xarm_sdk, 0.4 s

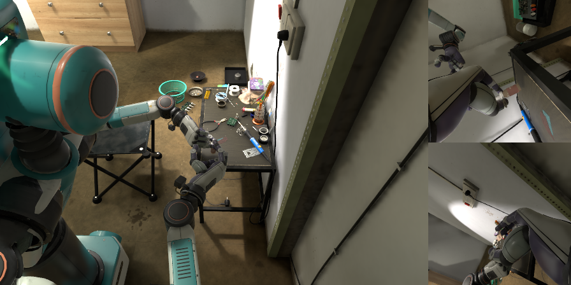R 449 217 653, -26 96 6, 96 26 -7, 40, tips 15 20 122, 24 75 123, 6 75 123, -9 31 78, -18 32 70. L 463 399 483, 92 3 -38, -3 100 -1, 0, tips 16 -35 122, 16 -63 122, 7 -33 70, -8 -29 64, -17 -31 57. Camera 486 -317 1223, -2 70 -72, 100 2 0
right.set_servo_cartesian([448.9, 217.3, 653.2, -48.4, -84.7, -26.5])
right.set_gripper_position(368)
right.move_thumb(14.9, 19.8, 121.8)
right.move_index(24.1, 74.9, 123.0)
right.move_middle(5.9, 75.3, 122.6)
right.move_ring(-8.9, 31.1, 78.3)
right.move_little(-18.0, 32.0, 70.0)
left.set_servo_cartesian([462.8, 399.4, 483.0, -178.3, 67.7, -176.4])
left.set_gripper_position(0)
left.move_thumb(16.2, -35.4, 122.4)
left.move_index(15.6, -63.3, 122.4)
left.move_middle(6.9, -32.6, 69.8)
left.move_ring(-7.7, -28.9, 64.5)
left.move_little(-16.7, -30.8, 56.5)

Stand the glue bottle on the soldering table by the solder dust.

right.set_servo_cartesian([448.8, 217.3, 653.1, -48.3, -84.7, -26.5])
right.set_gripper_position(373)
right.move_thumb(15.4, 19.7, 121.8)
right.move_index(23.3, 74.3, 122.5)
right.move_ring(-9.0, 31.0, 77.8)
right.move_little(-18.2, 32.5, 70.1)
left.set_servo_cartesian([463.1, 399.6, 476.1, -182.2, 67.6, -180.1])
left.set_gripper_position(5)
left.move_thumb(18.3, -52.4, 115.4)
left.move_index(16.6, -53.3, 120.4)
left.move_middle(6.9, -32.7, 69.6)
left.move_ring(-8.2, -28.3, 63.2)
left.move_little(-16.0, -30.9, 58.2)
